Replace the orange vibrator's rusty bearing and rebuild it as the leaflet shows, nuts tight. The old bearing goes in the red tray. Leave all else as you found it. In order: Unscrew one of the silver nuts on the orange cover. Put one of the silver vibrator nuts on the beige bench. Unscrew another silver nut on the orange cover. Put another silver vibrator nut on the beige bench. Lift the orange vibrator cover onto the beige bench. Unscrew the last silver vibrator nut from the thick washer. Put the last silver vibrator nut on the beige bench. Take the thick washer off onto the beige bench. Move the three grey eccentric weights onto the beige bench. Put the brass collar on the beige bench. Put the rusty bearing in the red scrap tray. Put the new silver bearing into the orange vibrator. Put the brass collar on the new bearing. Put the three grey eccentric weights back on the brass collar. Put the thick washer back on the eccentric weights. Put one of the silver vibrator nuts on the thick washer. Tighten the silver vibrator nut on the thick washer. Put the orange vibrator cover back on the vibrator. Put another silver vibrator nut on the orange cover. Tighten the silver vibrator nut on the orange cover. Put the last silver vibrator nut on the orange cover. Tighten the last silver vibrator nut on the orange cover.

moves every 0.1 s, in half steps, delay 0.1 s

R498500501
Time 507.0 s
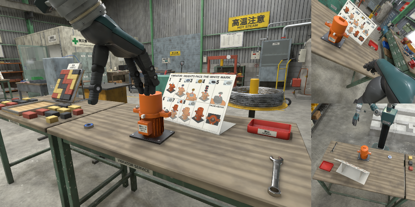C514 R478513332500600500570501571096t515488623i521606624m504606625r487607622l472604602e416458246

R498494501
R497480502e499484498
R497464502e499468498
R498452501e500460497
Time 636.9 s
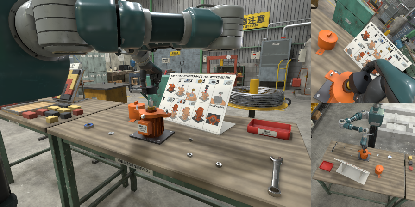C514 R489527437500600500554500584051t515512625i523578626m506578626r490543556l478542551e536479358

R568490459500506500500
R581512450500506500500
R589530446500508500500
R587538448500510500500
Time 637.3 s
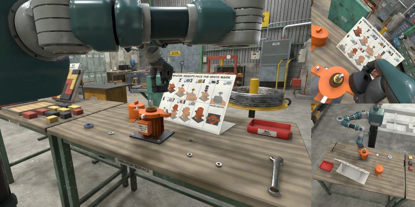C514 R502526429500600500557500582051t515512625i523578626m506579626r490543556l478542551e539479342

R584542450500512500500
R583544449500512497500
R583544449500512497500
R583544449500512500500
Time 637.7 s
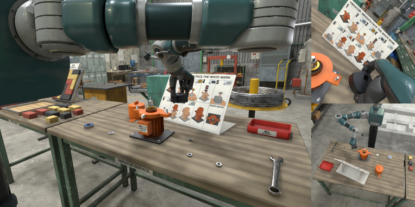C514 R521536418500600500563500577051t515512625i523578626m506579626r490543556l478542551e539482322

R581546450500510500500
R581550450500510500500
R577558454500510500500t503528495
R571566456502510499500
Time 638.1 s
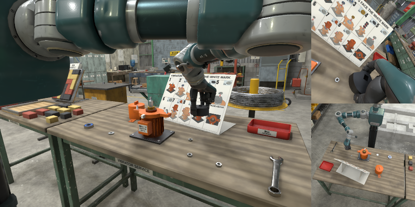C514 R539547407500600500569500572051t515512625i523578626m506579626r490543556l478542551e535484308

R561576463500510497500
R547584469499508498500
R531584481500506500500
R516576488e506512519
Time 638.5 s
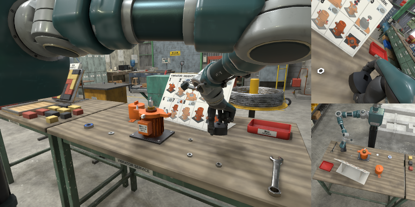C514 R553564399500600500574500568051t516512625i523578626m506578626r490543556l478542551e534486304

R503554495
R499530498
R494512500
hold
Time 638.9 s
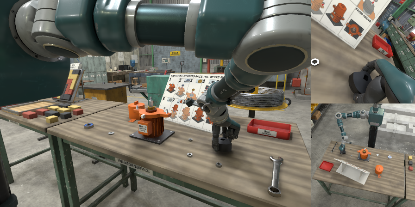C514 R555577398500600500575500567051t516512625i523578626m506578626r490543556l478542551e535488308

hold
R497494500
Rt501528494
R497496500
R497498500
R497500500
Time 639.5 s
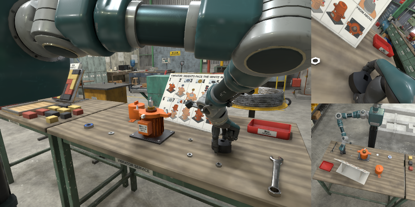C514 R555578398500600500575500566051t516512625i523578626m506578626r490543556l478542551e535489308

R497500500
R497500500
R497500500
R496502498
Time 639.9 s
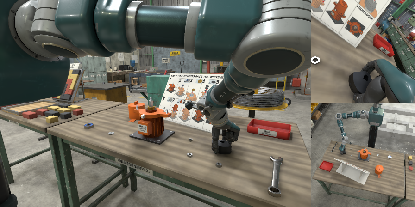C514 R556579398500600500575500566051t516512624i523578626m506578625r490543556l478542551e535489308

R496504498
R497496500
hold
hold
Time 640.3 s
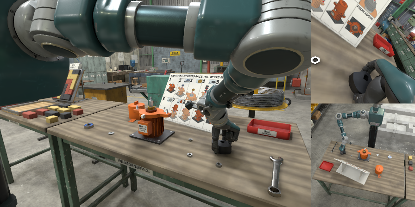C514 R556579398500600500575500566051t516512624i523578626m506578625r490543556l478542551e535489309

hold
Rt500528495
hold
R496498498t500523496i499489498m500490497
Rt500509499i500496499m500496499
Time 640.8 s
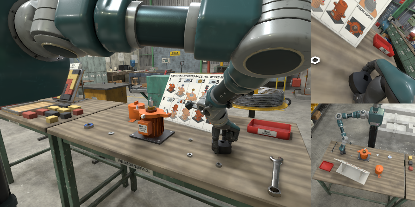C514 R556579398500600500575500566051t515512624i523578626m506578625r490543556l478542551e535489309

Rt501500500i500501500m500501500
Rt500499500i500501500m500501500
Rt500499500i500502500m500502500
Rt500498500i500502500m500502500
Rt500496500i500504500m500505500r500500501l500500501
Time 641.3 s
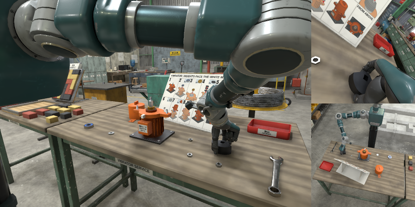C514 R555579398500600500575500566056t515510624i523581625m506581625r490543556l478542551e535489308

R497500500t500492500i500509500m500509500r500498504l500499503
Ri500509500m500509500r500499503l501497504
Rr500498506l500499504
Rt500499500m500504500l500499502
